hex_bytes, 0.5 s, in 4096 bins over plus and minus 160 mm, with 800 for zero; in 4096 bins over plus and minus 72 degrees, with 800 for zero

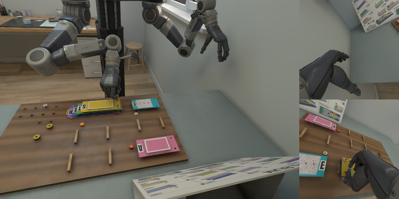R -118 446 573, 14 99 -2, -17 0 -98, 3, tips 17 33 107, 18 59 108, 7 44 69, -10 41 61, -22 40 55. L 332 279 746, 3 100 -3, -56 4 83, 96, tips 15 12 123, 21 -106 124, 4 -106 125, -13 -107 122, -28 -104 102. Base. Camera 1311, 5 62 79, 100 -8 0

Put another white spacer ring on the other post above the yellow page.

7F07FA878800800800FFF800800800800800800800800800800800800800800800800800800800800800000800800800800800800800800800800800800800800800800800800
